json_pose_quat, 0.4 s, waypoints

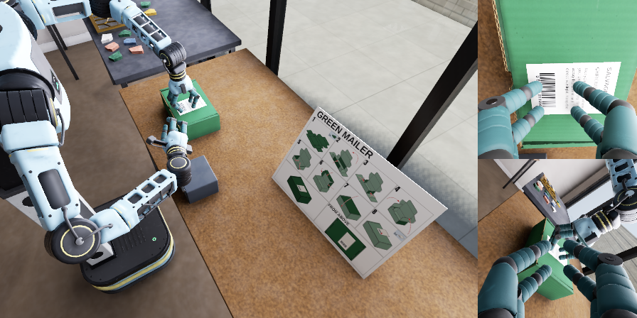R 375 -126 940, 26 95 -14, 57 -3 82, 14, tips 18 -15 131, 19 15 132, -19 16 131, -19 -16 131. L 476 22 875, 4 -1 -100, 100 -6 4, 36, tips 19 27 130, 19 -26 130, -19 -25 130, -19 26 131. Base. Camera 231 -824 1629, 30 53 -79, 86 -50 -1
{"right": {"position": [0.375, -0.126, 0.940], "rotation": [0.105, -0.317, -0.687, -0.645], "gripper": 0.014, "thumb": [0.018, -0.015, 0.131], "index": [0.019, 0.015, 0.132], "middle": [-0.019, 0.016, 0.131], "ring": [-0.019, -0.016, 0.131]}, "left": {"position": [0.476, 0.022, 0.875], "rotation": [0.014, 0.728, 0.686, 0.012], "gripper": 0.036, "thumb": [0.019, 0.027, 0.130], "index": [0.019, -0.026, 0.130], "middle": [-0.019, -0.025, 0.130], "ring": [-0.019, 0.026, 0.131]}, "base": [0.000, 0.000, 0.000]}

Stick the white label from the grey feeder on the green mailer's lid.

{"right": {"position": [0.379, -0.126, 0.938], "rotation": [0.106, -0.317, -0.687, -0.645]}, "left": {"position": [0.489, 0.026, 0.881], "rotation": [0.012, 0.728, 0.685, 0.008], "gripper": 0.043, "thumb": [0.019, 0.030, 0.132], "index": [0.019, -0.030, 0.132], "middle": [-0.019, -0.031, 0.132], "ring": [-0.019, 0.031, 0.132]}, "base": [0.000, 0.000, -0.001]}
